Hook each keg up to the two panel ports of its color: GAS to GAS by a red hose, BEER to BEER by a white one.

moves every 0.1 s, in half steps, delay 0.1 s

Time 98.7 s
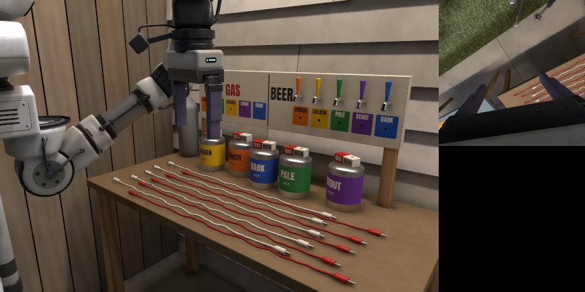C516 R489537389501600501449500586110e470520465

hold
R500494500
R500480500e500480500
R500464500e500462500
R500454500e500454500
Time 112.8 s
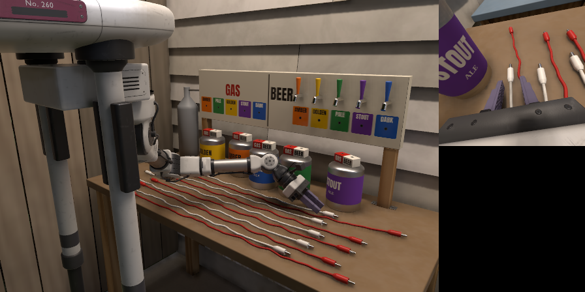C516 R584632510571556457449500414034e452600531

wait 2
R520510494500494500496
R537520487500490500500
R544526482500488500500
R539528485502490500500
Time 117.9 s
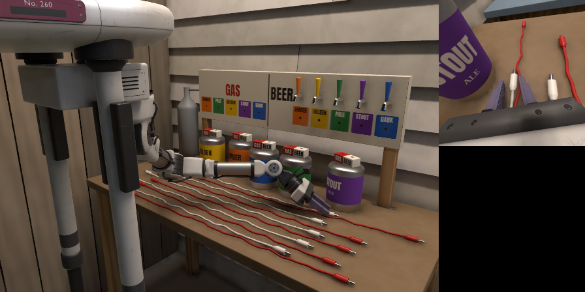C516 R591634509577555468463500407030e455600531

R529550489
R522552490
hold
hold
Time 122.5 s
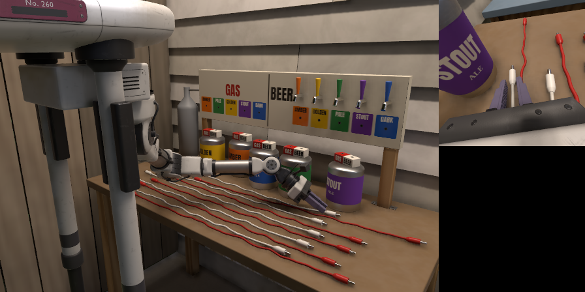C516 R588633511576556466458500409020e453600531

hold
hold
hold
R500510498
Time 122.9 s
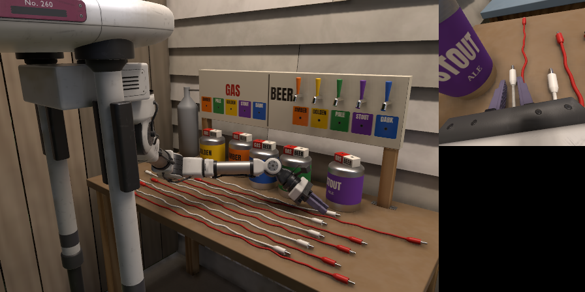C516 R589634511576555465457500410025e454601530

hold
R505510495
R514510489
R521510486
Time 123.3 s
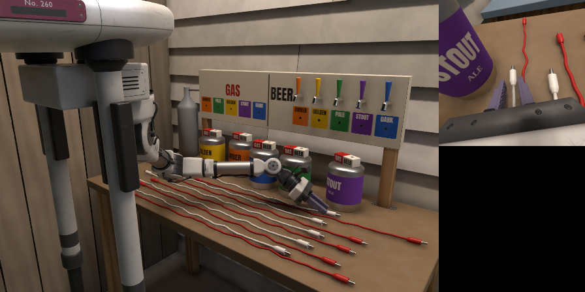C516 R589634510576555465457500410025e455601530

R523510484
R517510487502498502475
R510510492
R505510495500500500500
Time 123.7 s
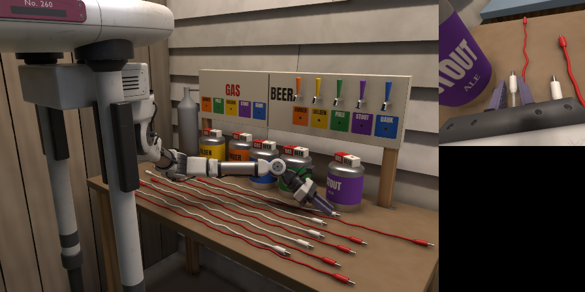C516 R592634508575556465458500409025e458600530

hold
hold
hold
hold
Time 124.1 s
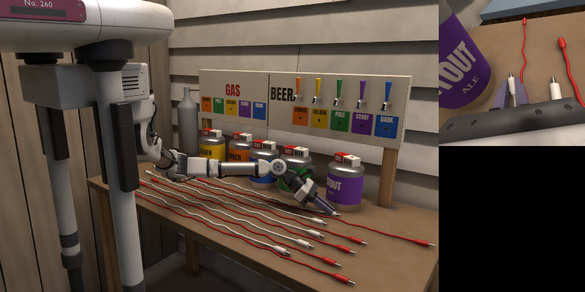C516 R593634508575555464457500410013e459600530

hold
R495486503
R488458508502496502500
R482418509498486502500
R478394508493474503500
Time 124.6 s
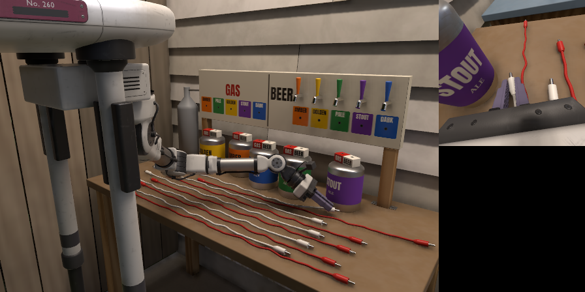C516 R591628509576556466459500409014e458598531

R478382506489462504500e475466522
R481380504485452503500
R481378503484446501500
R484378507484444501500
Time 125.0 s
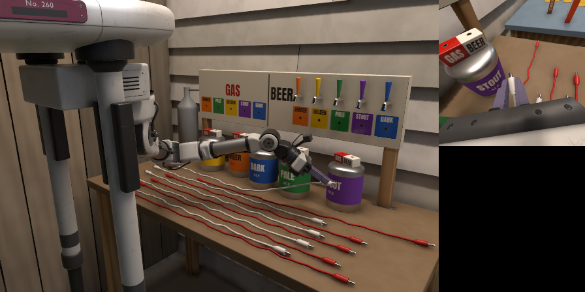C516 R586604510582556485488491401014e453591536

R497386526480440498500
R509396547478436496500
R520402565479434494500
R525406572483434493500
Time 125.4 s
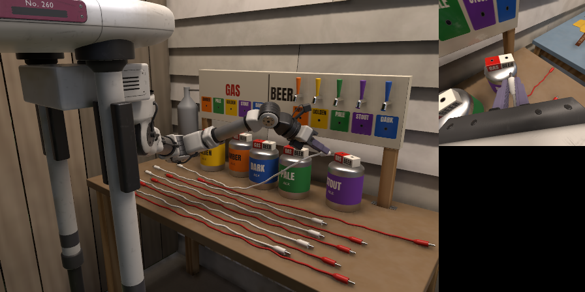C516 R586580517583554514530477407014e459586537

R525416570485440491500
R524430566487446491500
R525450562491458492500
R530470557495468495500
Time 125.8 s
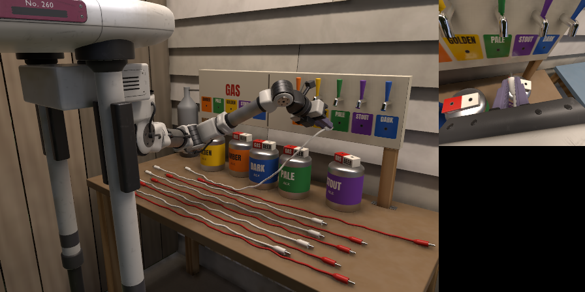C516 R591563531575553541563465430014e473577537

R533496551498482498500
R533512543500492498500
R527516532
R519514520
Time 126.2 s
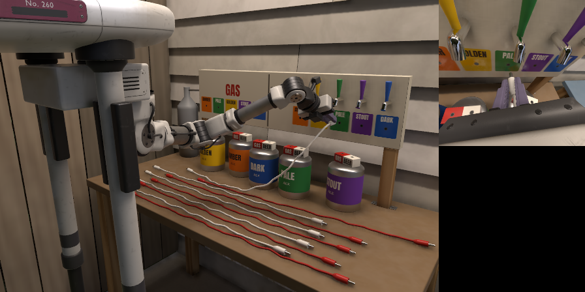C516 R598563542570552549570463439014e479573535

R510508510
hold
hold
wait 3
R508504512
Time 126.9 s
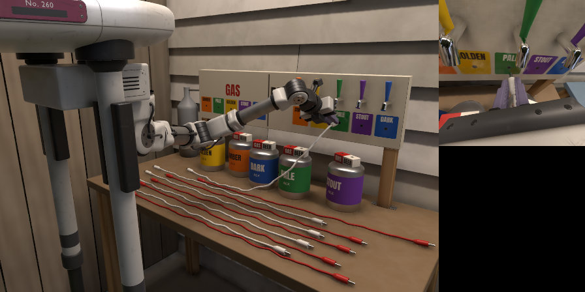C516 R600564543571551549569463438014e480574534

R516506521
R515506519
R508504510
R509504508
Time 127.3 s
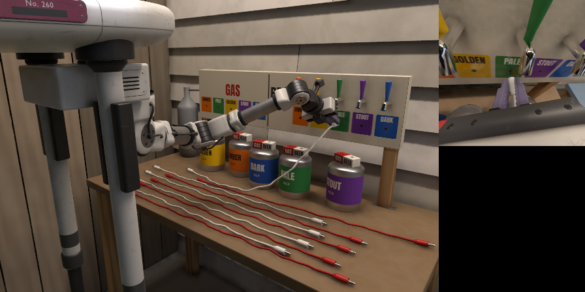C516 R602565547570552549570463439014e481573534

R512508510
R512506510
R510502512
R512502512
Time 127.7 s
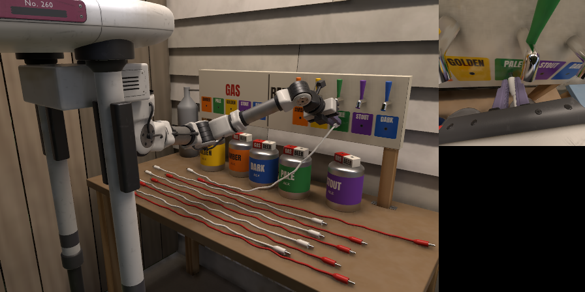C516 R604566548571552549570463438014e482573533

R511502514
R512500512500500498500
hold
hold
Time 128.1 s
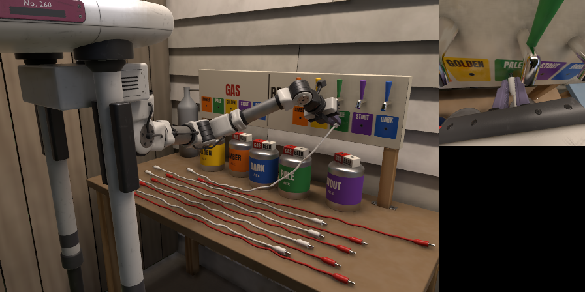C516 R604566548570553548570463439014e483572533

hold
hold
hold
hold
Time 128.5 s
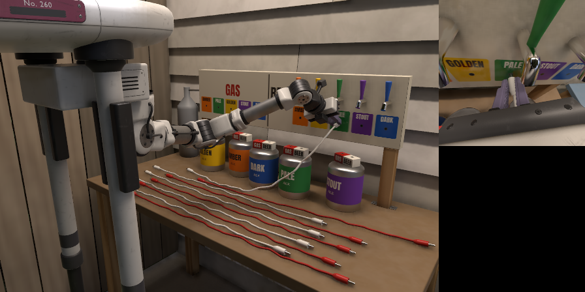C516 R604566548570553548570463439014e483572533

hold
R513502517
R517502519
R515502517
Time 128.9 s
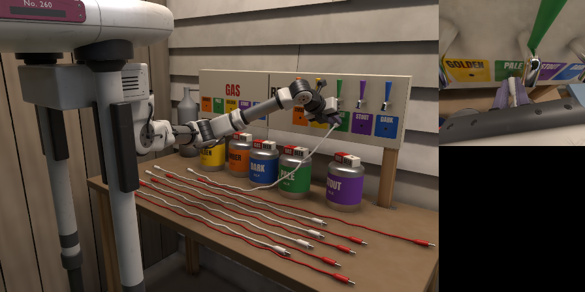C516 R605566549570553548570463439015e483572533

R513502515
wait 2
R517502519503498494500
R520502522
R527502530505498493500
R532504537
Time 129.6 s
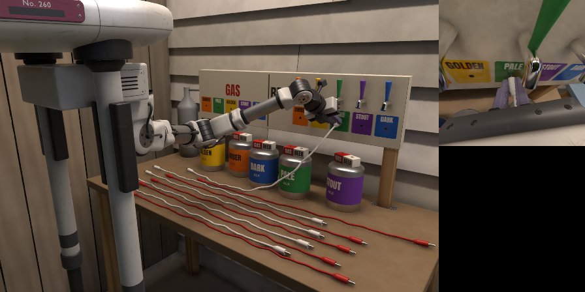C516 R605566549570553547570463439014e483572533

R534504537
R502508500500500500500
hold
hold
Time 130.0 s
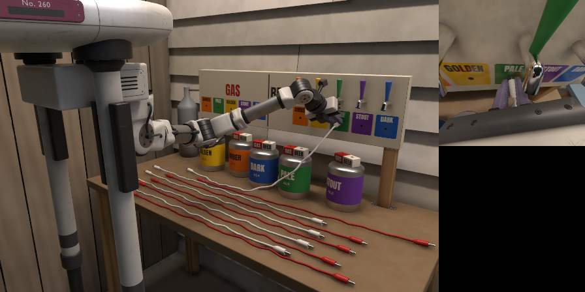C516 R605566550570553547570463438014e483572533

hold
hold
R499508496498498502500
R495510493
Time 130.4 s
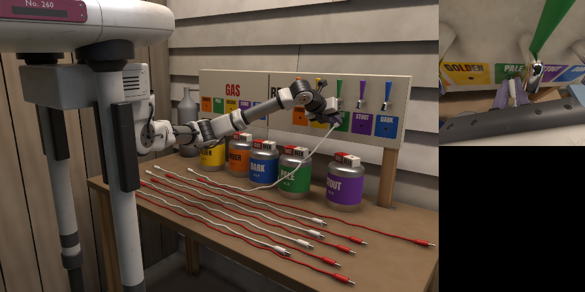C516 R605566550571553548569463438014e483572533

hold
hold
R497508495490502508500
R500508500486506511500
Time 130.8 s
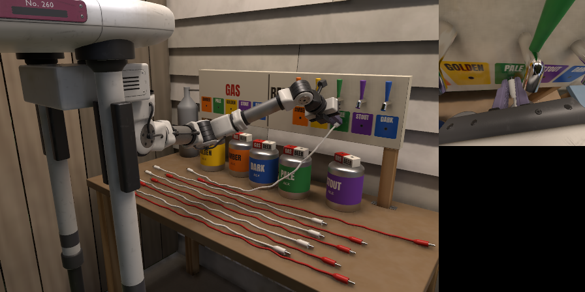C516 R605566550570552548570463439014e483573533

R502508502488506510500
R505508505495502505500
R505508505
hold
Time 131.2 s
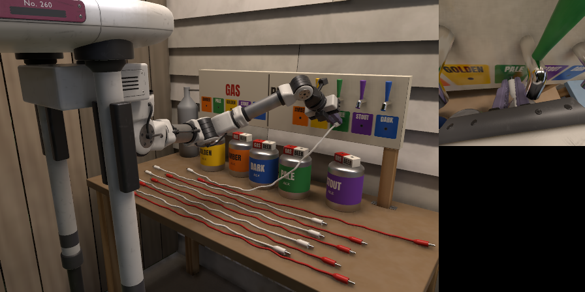C516 R605566550569558543569462439014e484570533

R505508507
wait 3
R502508502
R500508498500498502510
R498508498500498502509
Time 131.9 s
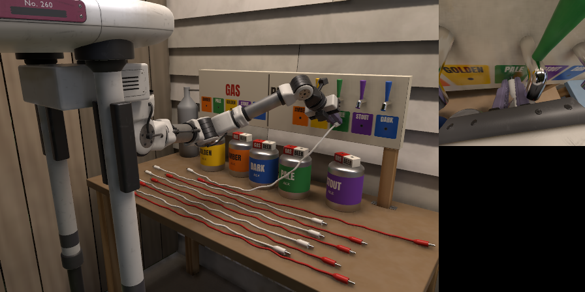C516 R605566550569558542569462439014e484570533

hold
hold
R500500498500500500500
R499500496503500496500
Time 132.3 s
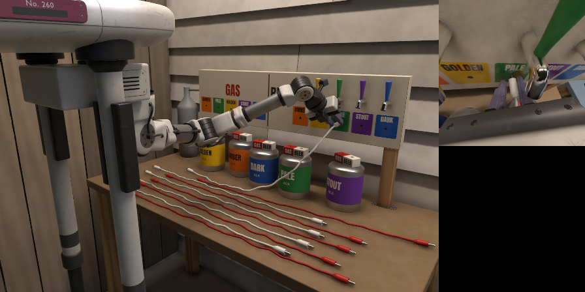C516 R605567550568559543570463439023e484570533

R497504493505498495500
R495506493507496493500
R495504493507496493500
hold
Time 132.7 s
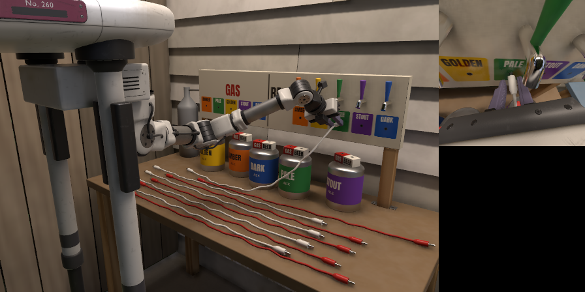C516 R605568549570554546570462439023e483573533

R498500500
hold
R500500500500500500477
hold
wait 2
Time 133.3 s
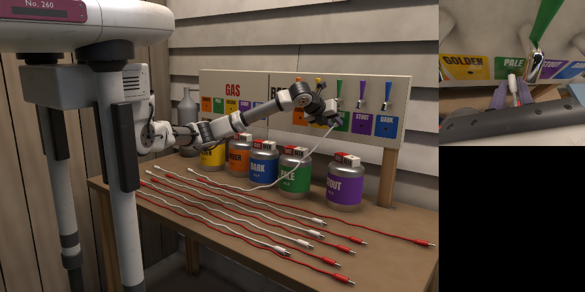C516 R604567548570553547570462439023e482574533

hold
hold
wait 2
R508504512502498500500
R516504521
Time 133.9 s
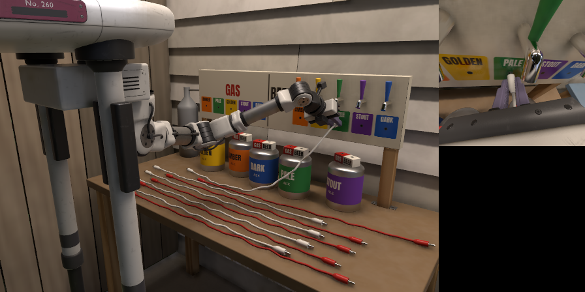C516 R604567548570553547569462439014e482574533

R523506529502498498500
R528506534
R526508534505496495500
R525508531
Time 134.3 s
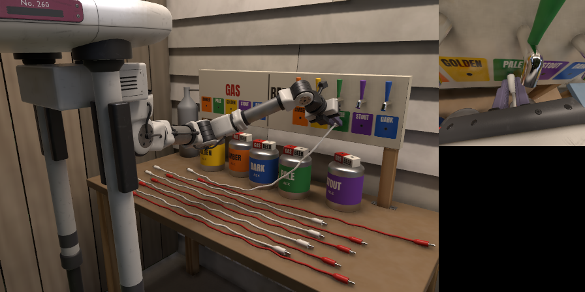C516 R605567549569554547570463439014e484573533

R518506524503498494500
R511506516503500496500
R506506509500500498500
R503504505
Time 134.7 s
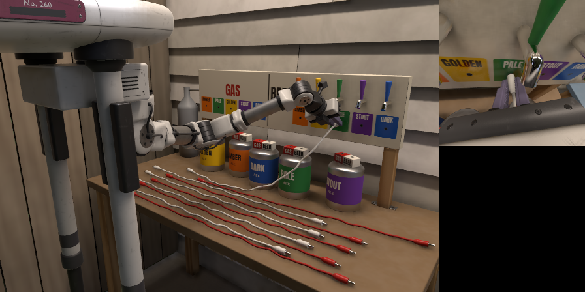C516 R605567549570554547570463439014e483573533

R501504504
hold
hold
R513506517502498498500
R523506529505496497500
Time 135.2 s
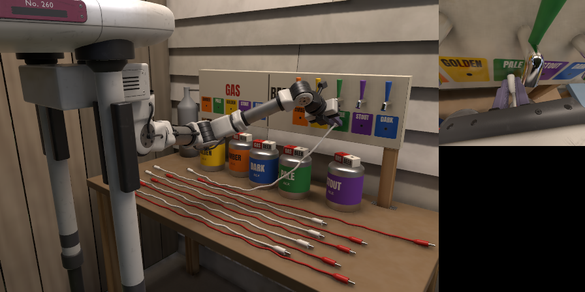C516 R605567549570553547570463439014e483573533

R531508539
R536508544505496495500
R507510505500500502500 B500500500
hold
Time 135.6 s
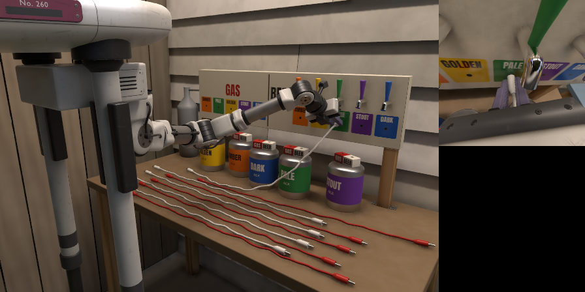C516 R606567550570554548570463439015e484572532

hold
hold
hold
R495510495498500502500
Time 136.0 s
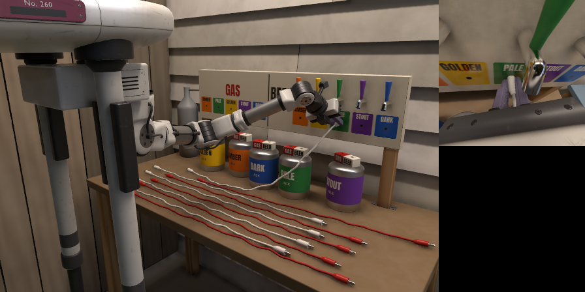C516 R606567550570553548570463438014e484573533

R491510492498500500500
hold
hold
hold
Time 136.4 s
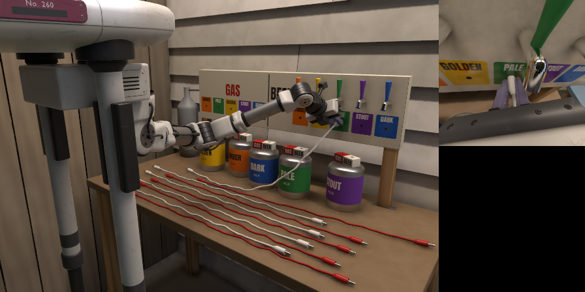C516 R606567550571551548569462438014e483574533

R492510490497498504514
hold
hold
hold
R494496499
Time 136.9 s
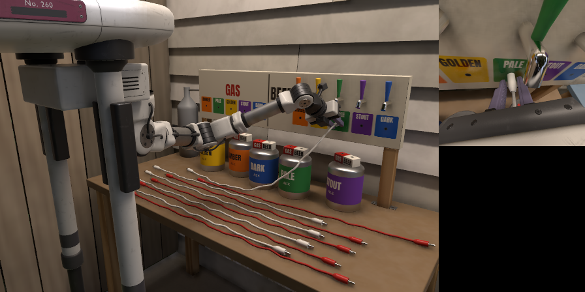C516 R605569549571552548569463439028e483574533

R480484490
R458474476497498504500
R426488463494492511500
R399518462488484520503
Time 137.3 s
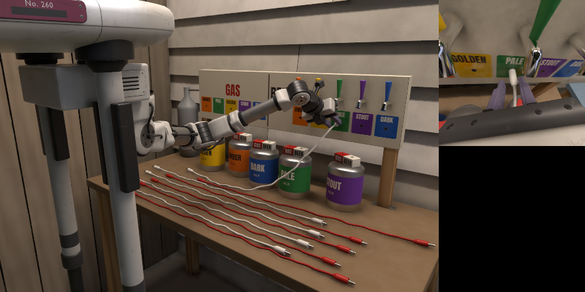C516 R601566547569554548570463440028e481574534

R385546482487476526500e456502518
R380560508487470524500e437470531
R379552538492466519500e418452537
R376538562499464514503e408442535
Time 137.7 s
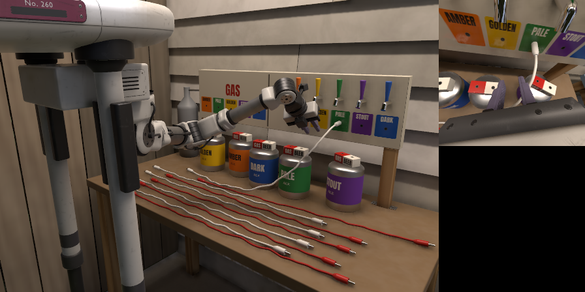C516 R578573543553567552584470454028e471572538

R376524574504464511503e405438529
R379516579504466509503e404442520
R383510581506466509503e408450513
R384508584509468508500e413446506
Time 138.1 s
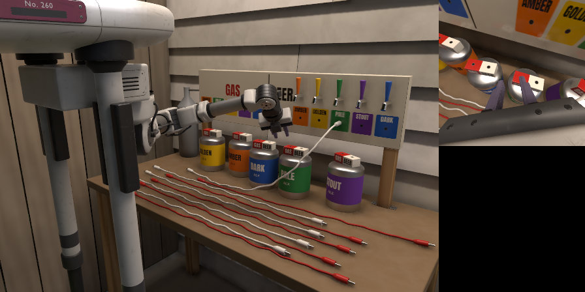C516 R553579557533569564594477476031e451561544

R386508586511468508500e418454501
R386506586511468508500e423468496
R386506584509470508500e430458491
R385510582509470508500e435460488
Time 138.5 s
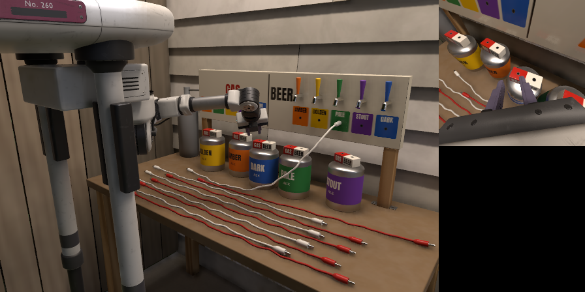C516 R529580574513566574599483498031e433552545

R385512582510468510500e439476488
R385522578508468510500e447492488
R386532574508468510500e460472486
R387544570506466511500e469482490
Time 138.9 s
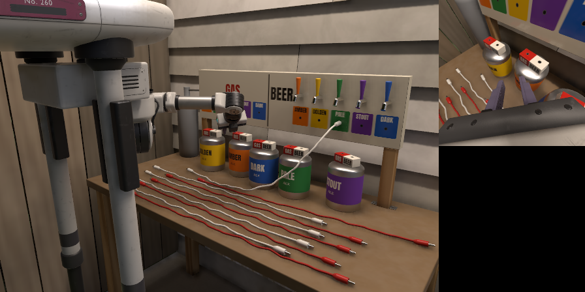C516 R505584591491561579598489519031e420546542

R395556561504466511500e479502494
R403578549502468511500e494504499
R416596533500472510500e506518503
R433602522498474508500e511538506
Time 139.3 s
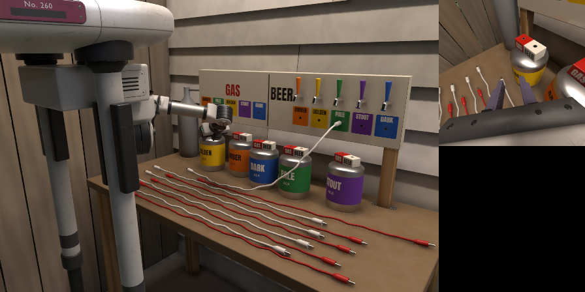C516 R482597604468557576591496542031e415545541

R446604514497478506500
R457594514497484506500
R469578514497490504500
R479564514
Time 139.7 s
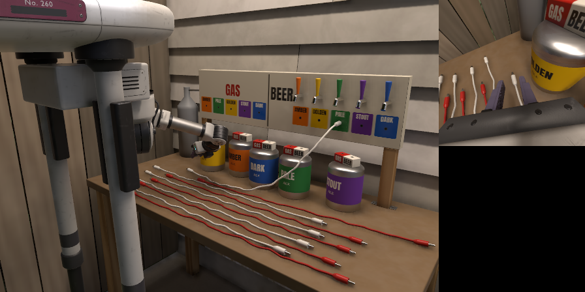C516 R470617609453556568583501556031e417554542

R485548513
R492532511
R497518506
hold
